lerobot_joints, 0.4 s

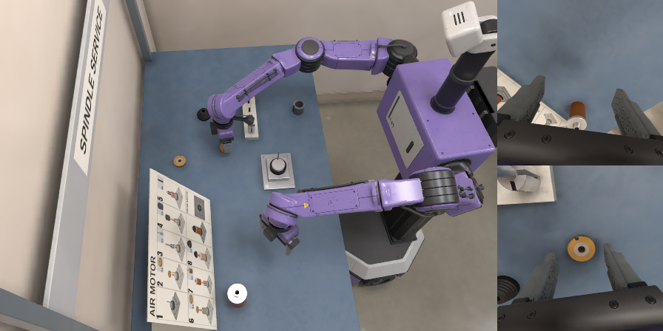R joints 91 19 81 48 -51 -102 58, 659 -181 47, -1 0 -100, -2 100 0, 64. L joints 146 12 13 82 4 -79 66, 571 246 194, 1 0 -100, -52 85 0, 94. Torso joints 721. Base. Camera 722 618 1354, -8 -46 -88, -98 18 0
{"right_j1.pos": 91.0, "right_j2.pos": 19.1, "right_j3.pos": 80.9, "right_j4.pos": 47.7, "right_j5.pos": -51.2, "right_j6.pos": -101.9, "right_j7.pos": 58.4, "right_grip.pos": 68, "left_j1.pos": 145.9, "left_j2.pos": 12.1, "left_j3.pos": 12.9, "left_j4.pos": 81.6, "left_j5.pos": 3.7, "left_j6.pos": -79.2, "left_j7.pos": 65.6, "left_grip.pos": 100, "t1.pos": 720.9, "forward.pos": 0.0, "left.pos": 0.0, "turn_left.pos": 0.0}

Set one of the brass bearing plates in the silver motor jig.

{"right_j1.pos": 90.3, "right_j2.pos": 18.1, "right_j3.pos": 80.4, "right_j4.pos": 46.2, "right_j5.pos": -52.3, "right_j6.pos": -100.1, "right_j7.pos": 57.1, "right_grip.pos": 68, "left_j1.pos": 145.7, "left_j2.pos": 12.1, "left_j3.pos": 12.9, "left_j4.pos": 81.5, "left_j5.pos": 3.8, "left_j6.pos": -79.3, "left_j7.pos": 65.6, "left_grip.pos": 100, "t1.pos": 720.9, "forward.pos": 0.0, "left.pos": 0.0, "turn_left.pos": 0.0}
